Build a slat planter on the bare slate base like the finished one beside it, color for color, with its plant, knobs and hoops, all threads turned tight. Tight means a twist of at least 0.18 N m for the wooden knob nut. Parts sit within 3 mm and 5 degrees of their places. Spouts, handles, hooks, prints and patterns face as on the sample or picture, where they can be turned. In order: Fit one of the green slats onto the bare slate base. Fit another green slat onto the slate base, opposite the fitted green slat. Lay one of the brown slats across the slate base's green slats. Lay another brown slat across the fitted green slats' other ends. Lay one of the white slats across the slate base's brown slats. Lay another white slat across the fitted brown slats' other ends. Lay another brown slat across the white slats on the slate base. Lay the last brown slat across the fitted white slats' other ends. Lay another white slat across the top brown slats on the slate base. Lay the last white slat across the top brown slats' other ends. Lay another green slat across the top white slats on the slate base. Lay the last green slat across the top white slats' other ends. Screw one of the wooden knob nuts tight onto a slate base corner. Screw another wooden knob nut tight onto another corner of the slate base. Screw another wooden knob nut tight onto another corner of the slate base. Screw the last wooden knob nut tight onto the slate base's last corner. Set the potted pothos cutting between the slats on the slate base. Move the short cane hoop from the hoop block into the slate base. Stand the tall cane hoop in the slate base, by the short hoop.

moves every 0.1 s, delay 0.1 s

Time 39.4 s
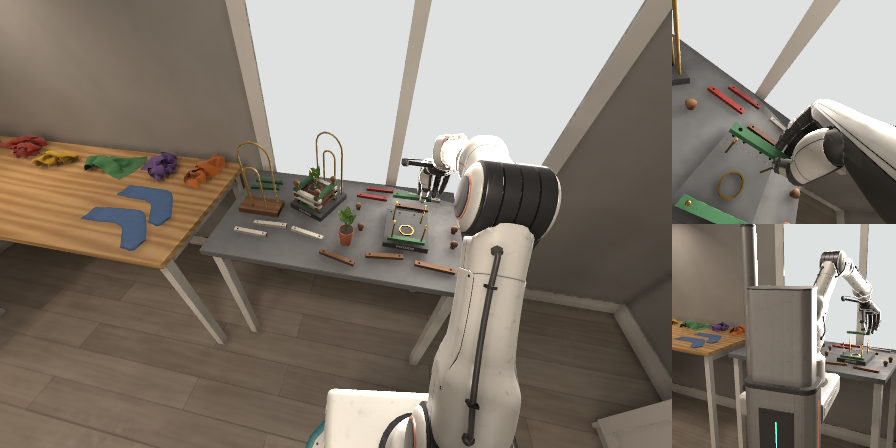C545 R576652448503600500521499598012t522550676i530584678m506584678r482578673l461581655e550553319

R501503498501500499500
R502508497502500498500
R501509497501500498500
R500508498
R500508499
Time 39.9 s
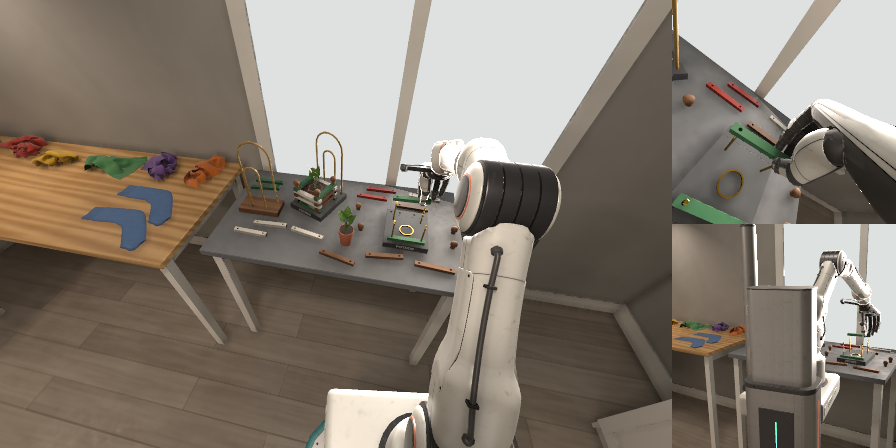C545 R576655448506600501521497598012t522550676i530584678m506584678r482578673l461581655e549553319

R500508499
R500507499
R500506499
Rt503519494m500492496
hold
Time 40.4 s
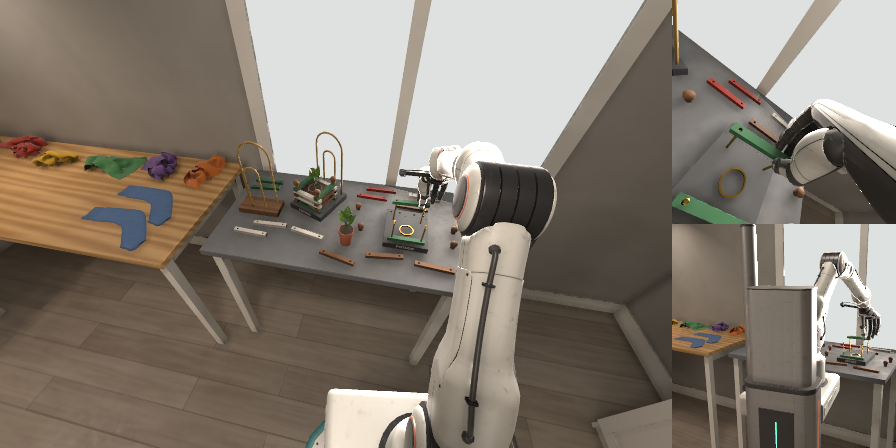C545 R577659448506600501521497598012t522550676i530583678m506584678r482578673l461581655e550554321

R500499499
hold
hold
R500503499
R499508499
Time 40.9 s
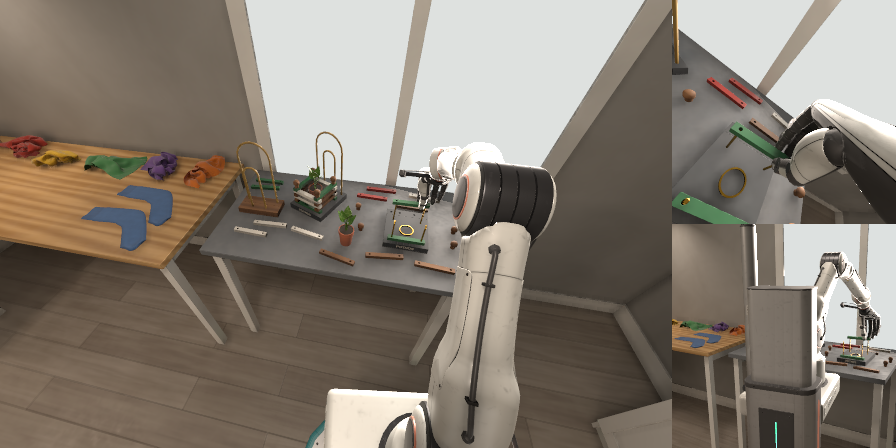C545 R577660448506600501521497598012t522550676i530583678m506584677r482578673l461581655e550555321

R500516499
R500523499501500501500
R500534498500500502500
R500537498500500502500
R501529499501500502500t500509497i499495499m500499501
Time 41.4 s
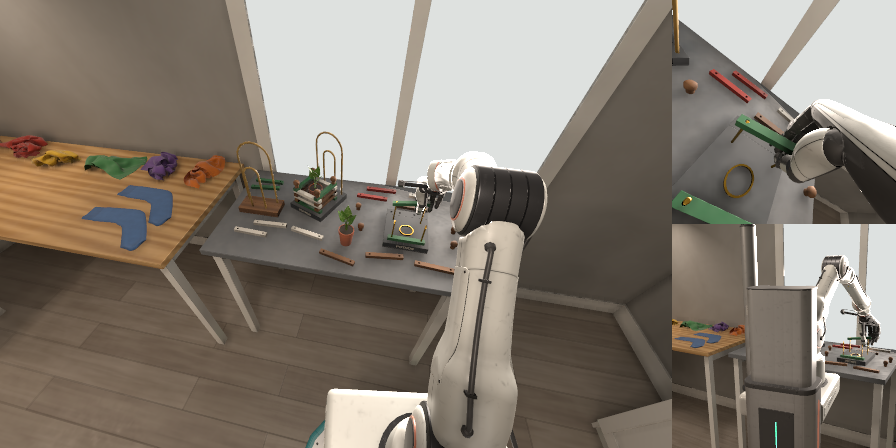C545 R577672448504600502521498598000t523561673i530576675m506578675r482578673l461581655e551558324

R501523498m500500501l500499500
R501516498t500509497r500499500
R500510498t501510496i500493498m500498500r500498500l500498500
R500503499
R500501499t501510496
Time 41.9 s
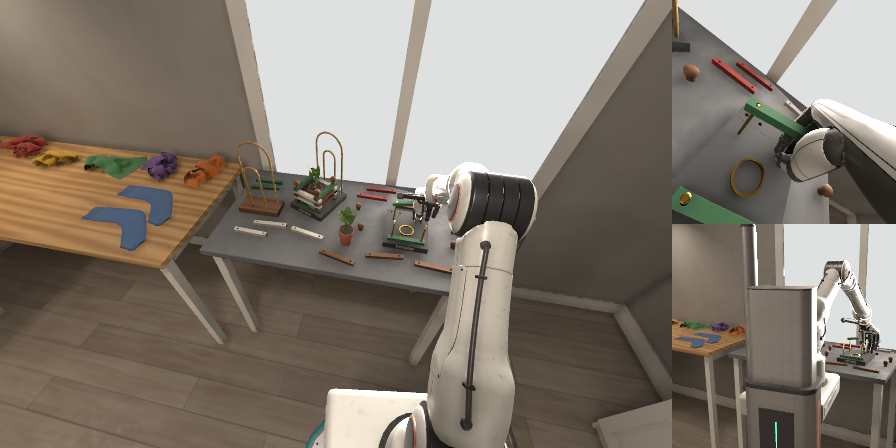C545 R577682448503600502521497598000t522562673i530577676m506579676r482577673l461580655e552563327

Rt500505499i499495499m500499500r500499500l500499500
Rt499497501i500499500m500501501
Rt499493502i500502501m500502501l500499500
Ri500501501m500501501r500499500l500499500
Rt500495501i500503500m500503500r500502500l500502500
Rt500492501i500507500m500506500r500509500l500509500
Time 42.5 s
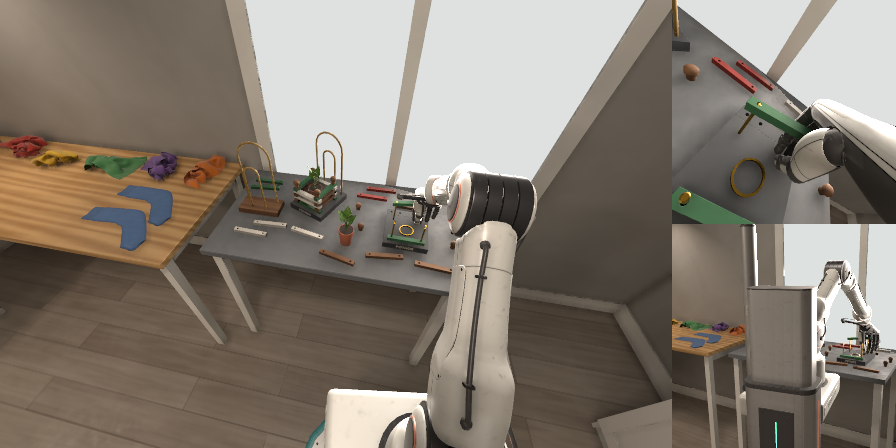C545 R577682448503600502521497598001t521556675i530578677m506579677r482575673l461578655e552563328

Rt500489501i500511500m500509500r500514500l498513500
Rt500489501i500510501m500508501l499512500
Rt500491501r500507500l501507500
Rt500493501
hold
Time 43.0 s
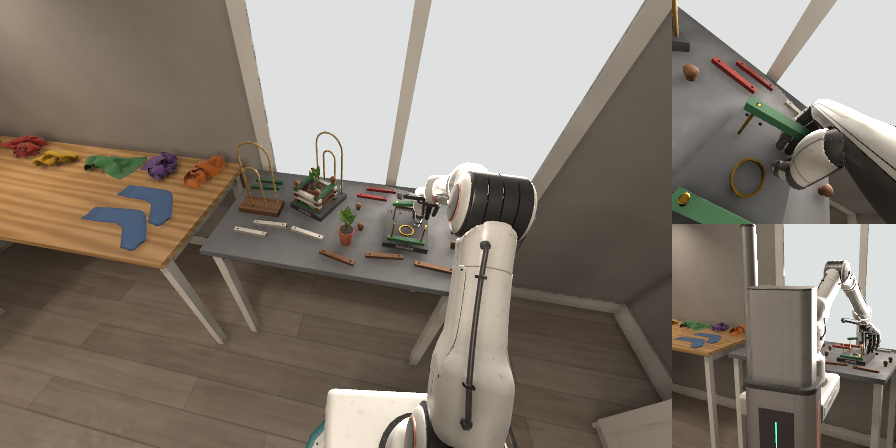C545 R577682448503600502521497598023t521545676i530589678m506589678r482589673l460592655e552563328

hold
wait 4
Rt500498501
R500499499t500499501
R500496499
R500491499
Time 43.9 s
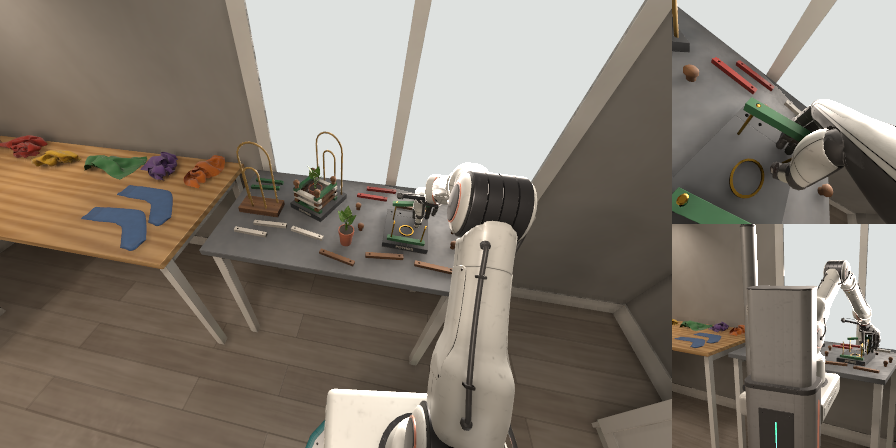C545 R577682448503600502521497598027t521542677i530590678m506590678r482590673l461593655e552563328

R500479499t500501500
R500469499500500501500t500502499
R500461500499500502500
R500458500
R501458499499500501500
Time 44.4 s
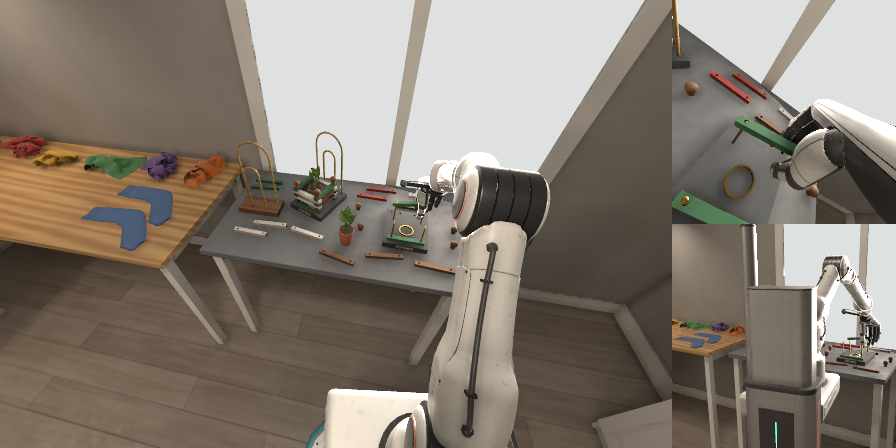C545 R577668448501600502522498598026t521543677i530590678m506590678r482590673l461593655e552558324

R501464499499500501500
R500475499
R500485499500500501500
R500493499
hold
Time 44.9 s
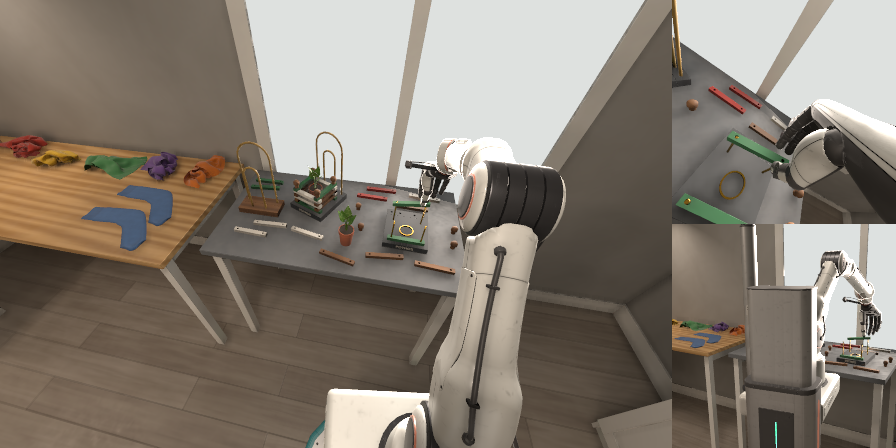C545 R577654448499600501522499598026t521543677i530590678m506590678r482590673l461593655e551553319

hold
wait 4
R500504498
R501508498500501500500
R501511498
R500509498
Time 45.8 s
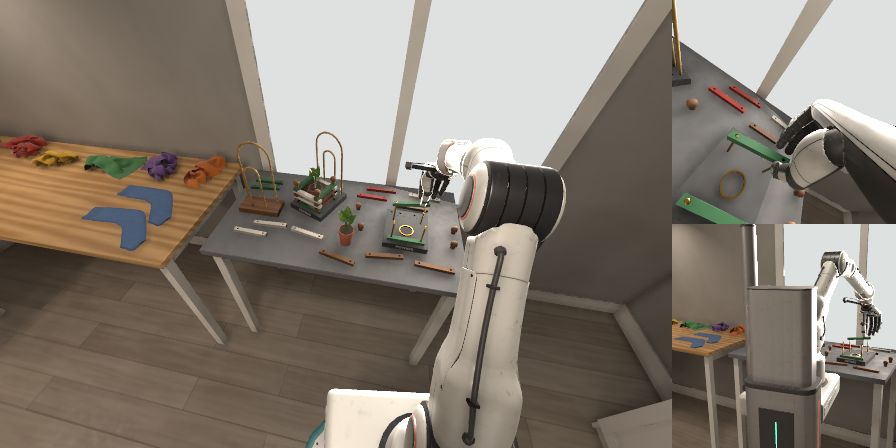C545 R577656447499600501522499597026t521543677i530590678m506590678r482590673l461593655e551554319

hold
R500500499
hold
hold
hold
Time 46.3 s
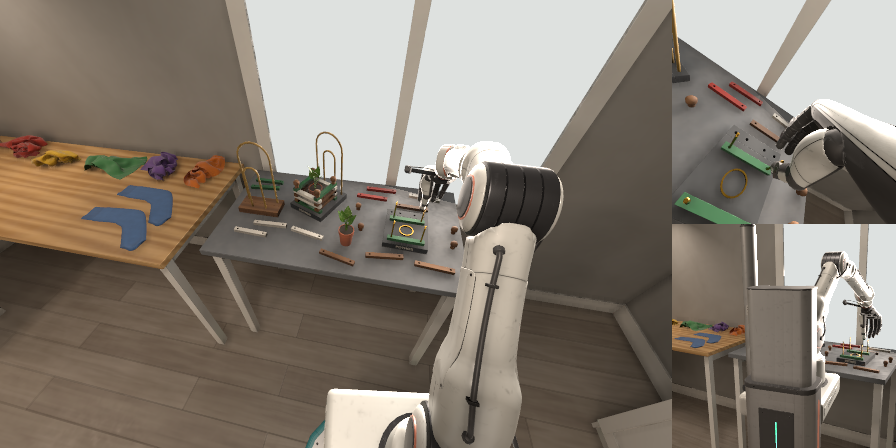C545 R577658447499600501522499597026t521543677i530590678m506590678r482590673l461593655e551554320

Rt500505500i500495500m500494500r500494500l500495500
hold
Ri500494500m500494500r500494500l500494500
Rt500504500i500494500m500494500r500494500l500494500
Rt500504500i500494500m500494500r500494500l500494500
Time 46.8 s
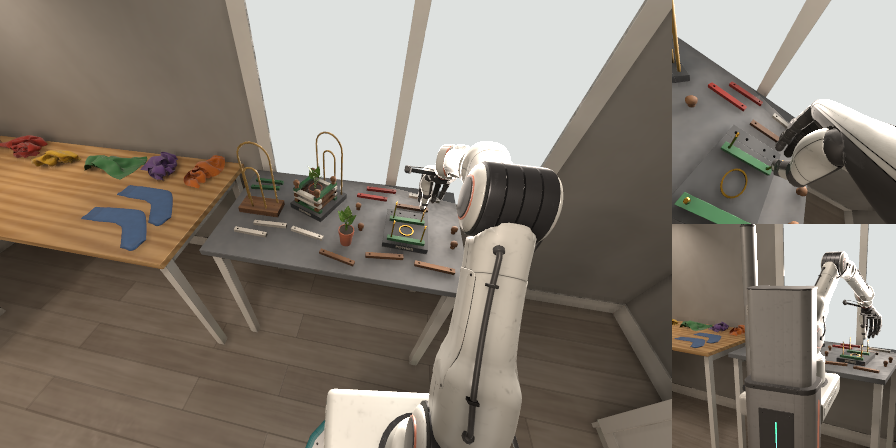C545 R577658447499600501523499597015t522548677i530584678m506583678r482584673l461587655e551554320

Rt500504500i500494500m500494500r500494500l500494500
Rt500504500i500494500m500494500r500494500l500494500
Rt500504500i500494500m500495500r500495500l500495500
Rt500504500
Rt500505500
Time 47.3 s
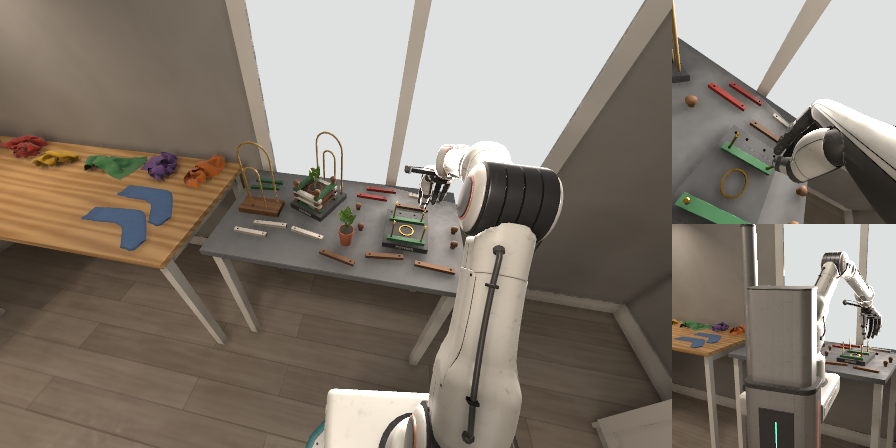C545 R577658447499600501523499597000t522554677i530575679m506574678r482575673l461578655e551554320

Rt500505500
Rt500502499i500498499m500499499
Rt500508497i499495498m500498499
Rt500509497i499494498m500498499
Rt500503499i500498499m500499500
hold
R500498500i500497499
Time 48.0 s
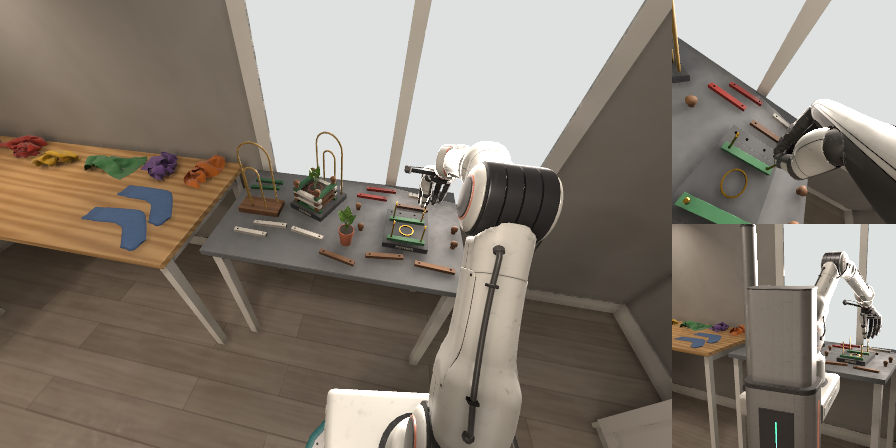C545 R577658447499600501523499597000t521559676i530574678m506572678r482574673l461577655e551554320

hold
R501499498
R500500497
R499500498
R498501499
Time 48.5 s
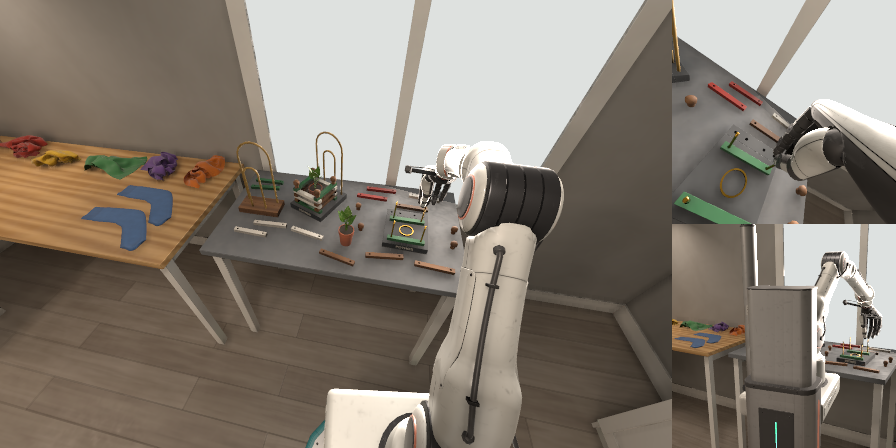C545 R577658447499600501522499597000t521558676i530574678m506572678r482574673l461577655e551554320

R499501500
R500501500
R501501500m500501500
R501503500
R501507499
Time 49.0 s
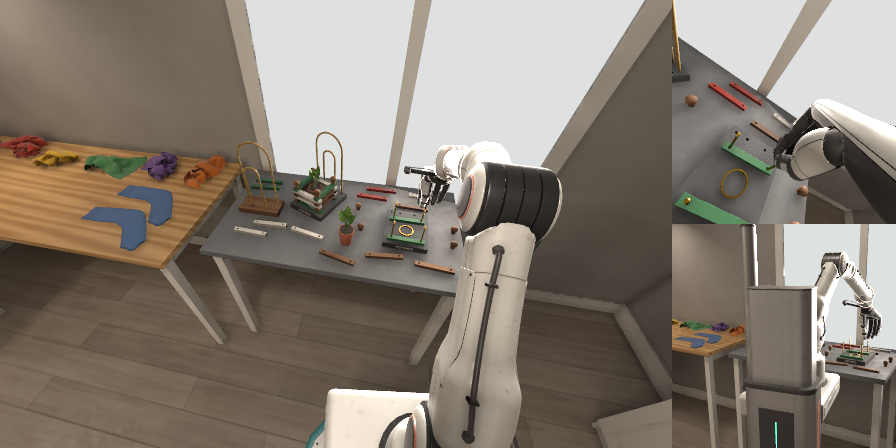C545 R577659447499600501522499597000t521558676i530574678m506571677r482574673l461577655e551555320

R500511498
R500516497
R500521497499500501500
R500526496
R499530494
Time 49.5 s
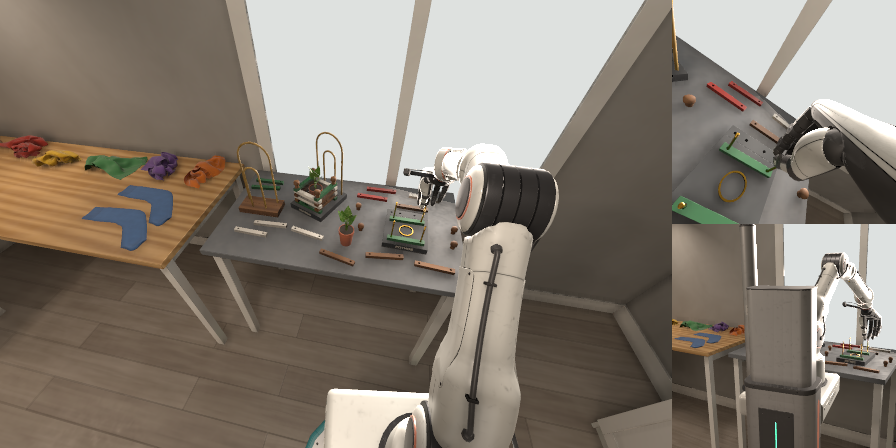C545 R577661449500600503522497597000t522557676i530573678m506566671r482574673l461577655e552556322

R499534492
R499539491
R499543490
R498546488
R498550487
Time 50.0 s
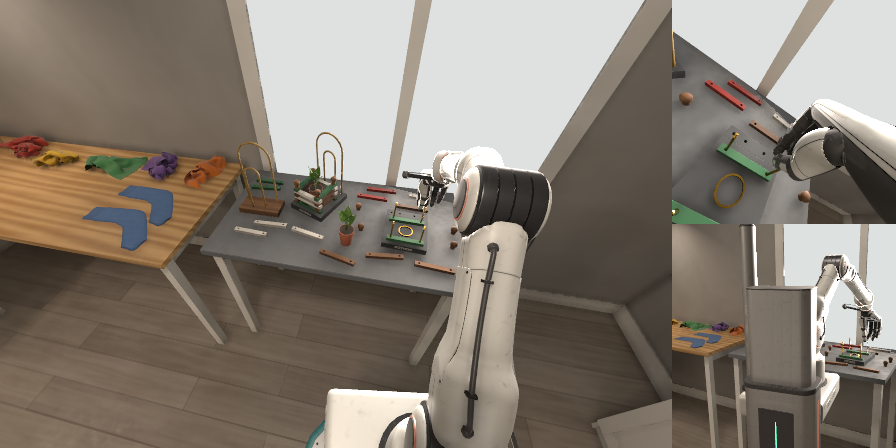C545 R578663451502600503522497597000t523556676i530573678m507558662r482574673l461577655e552558324

R497555486
R497559484t499503499m498517519
R501501501500500500500
Rt499502500i500499500m497520525r500501500l500501500
Rt499500500i500502500m497520517r500503500l500502500
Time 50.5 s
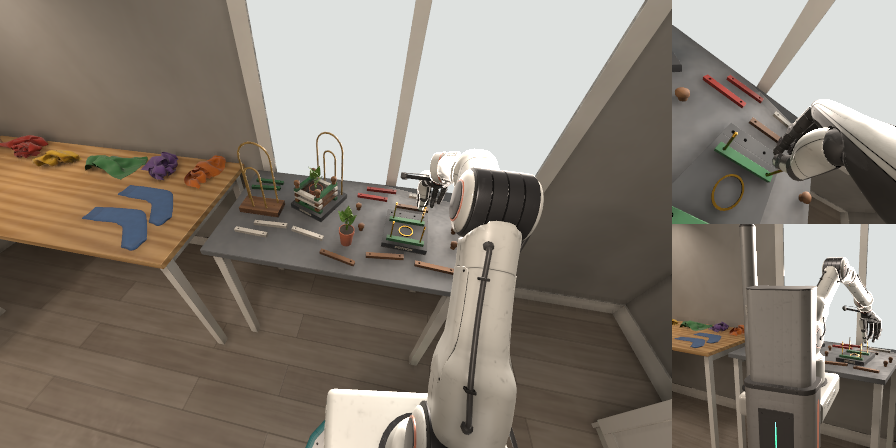C545 R579666452503600501522498597000t523557676i530573678m508555653r482574673l461577655e552560326

Rt500498500i500504500m499508502r500504500l500504500
Rt500498500i500504500
Ri500503500m501504501r500502500
Rt500493501i500507500m501507501r500507500l500507500
Rt500488500i500512499m501512500r500511499l499512500
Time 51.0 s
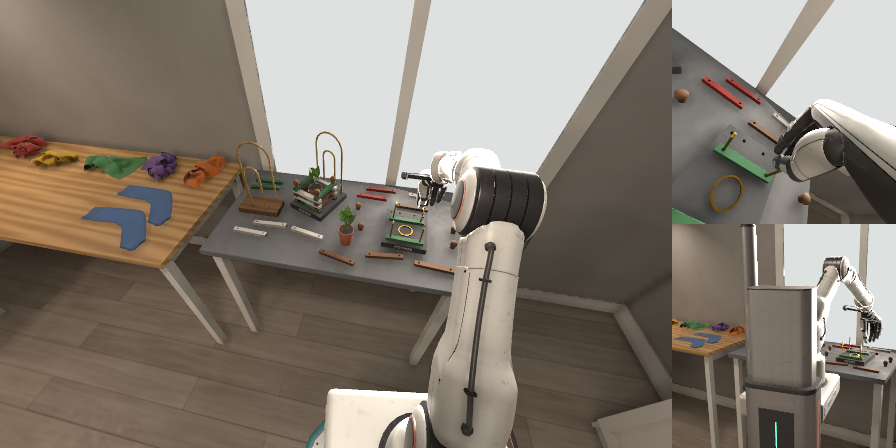C545 R578665452503600503522497598001t522555676i530577678m505577677r482578673l461581655e552559325

Rt499490500i500511500r500511500l501509500
Rm500506500l500506500
Rt499497500
hold
hold
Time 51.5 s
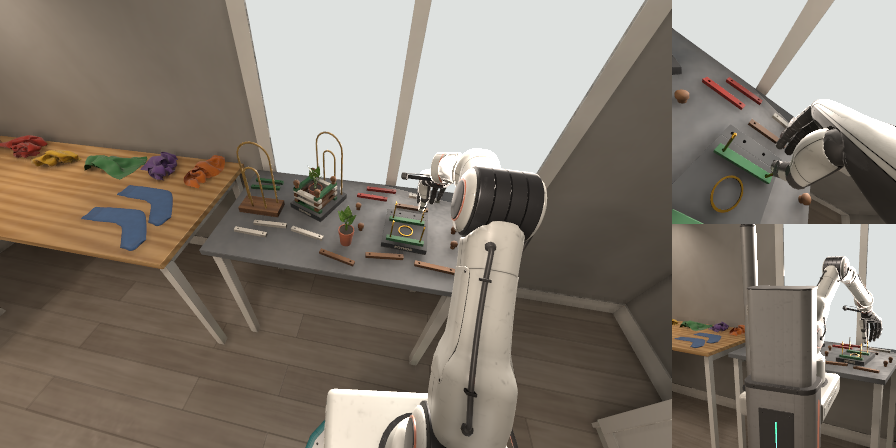C545 R578665452503600503522497597024t522544677i530590678m506589678r482590673l461593655e552559324

hold
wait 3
R500499499
R500495498
R499488496500500501500
R498479492500500502500
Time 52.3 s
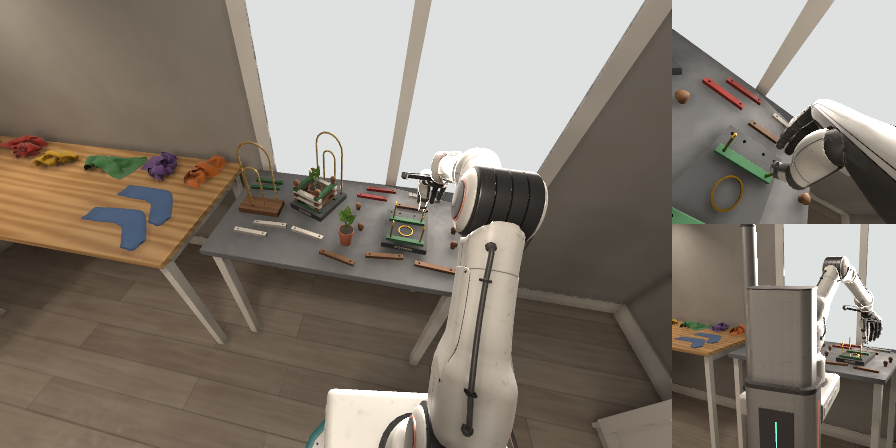C545 R578664451503600503522497597025t521543677i530590678m506590678r482590673l461593655e552559324

R497473488500500503500
R497476489
R498484492499500502500
R499492497
R500497499
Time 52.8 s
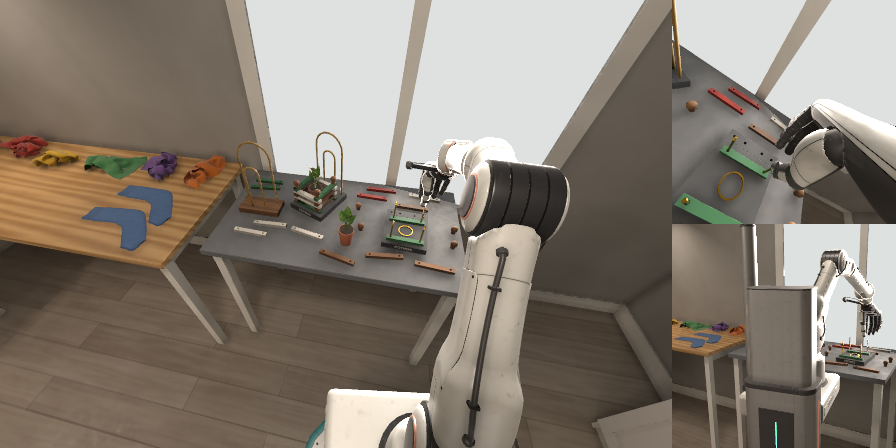C545 R577653447499600503522498597025t521543677i530590678m506590678r482590673l461593655e551552318

R500500499500500500500
hold
hold
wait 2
R500496499
R500493499
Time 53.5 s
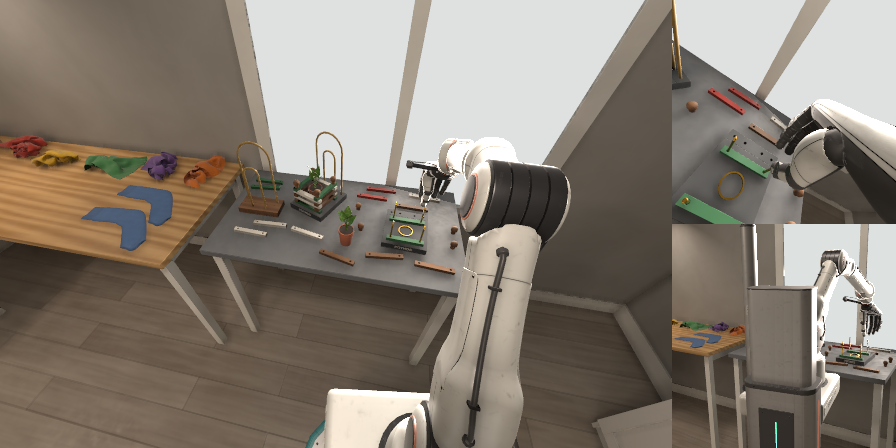C545 R577653447498600502522498597025t521543677i530590678m506590678r482590673l461593655e551552318

R500491499
R500493499
R500495499
hold
hold
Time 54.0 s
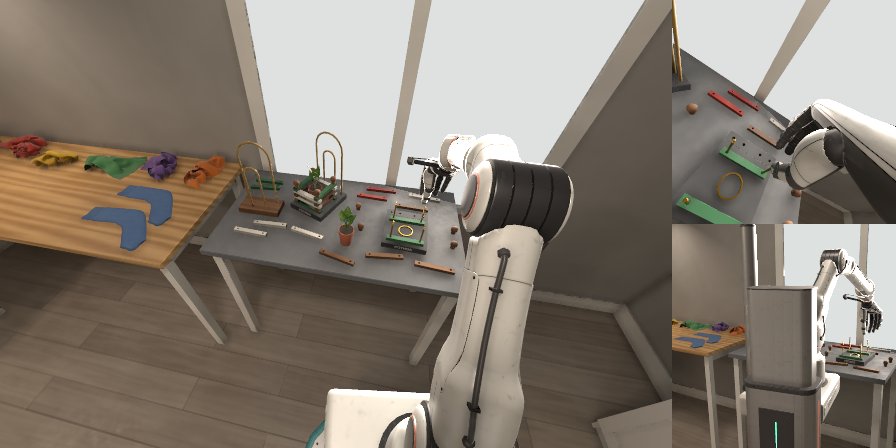C545 R577650447498600502522498597025t521543677i530590678m506590678r482590673l461593655e551552317

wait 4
R502499503500501500500
R506499508500502500500
R510507517500502500500
R512518523499502499500
R513527528
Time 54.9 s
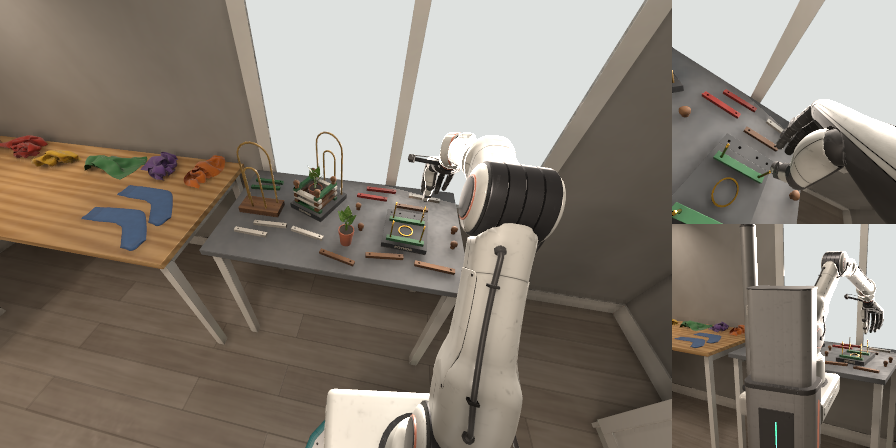C545 R579650450498600502524498597025t521543677i530590678m506590678r482590673l461593655e552555321

R512531530500501499500
R512535528500500499500
R510537526501499499500
R509536520501499499500
R507533514501499499500
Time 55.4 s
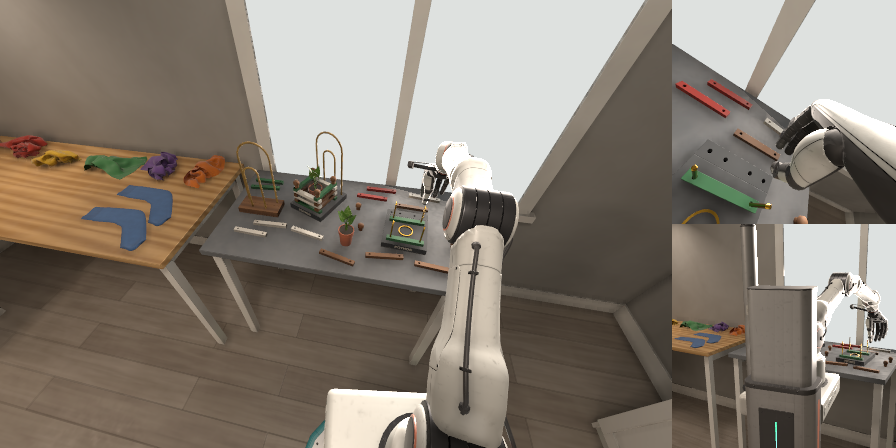C545 R585667465499600499525501597025t521543677i530590678m506590678r482590673l461593655e557578336

R504524508
R501514504
R500505501502500500500
hold
hold
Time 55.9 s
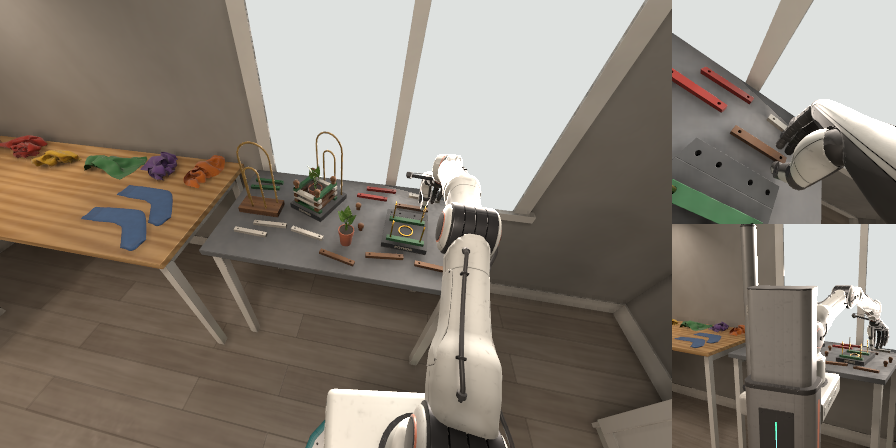C545 R588681471500600499524501597025t521543677i530590678m506590678r482590673l461593655e558590341

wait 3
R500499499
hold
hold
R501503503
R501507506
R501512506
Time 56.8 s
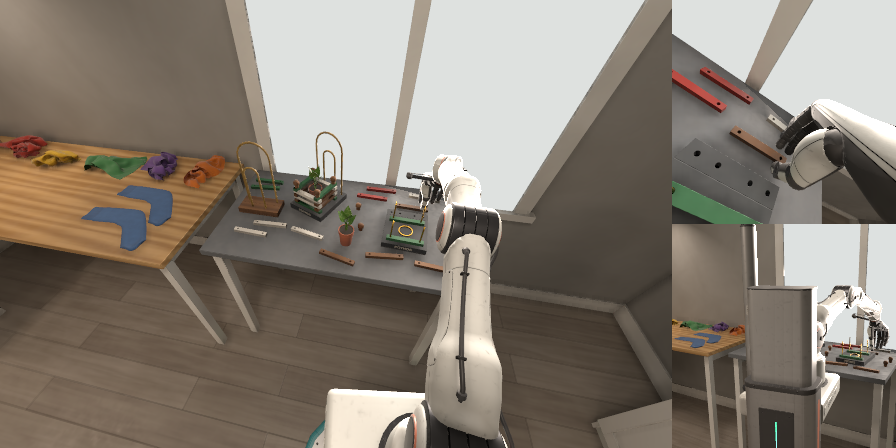C545 R588682472500600500524500597025t521543677i530590678m506590678r482590673l461593655e558591341

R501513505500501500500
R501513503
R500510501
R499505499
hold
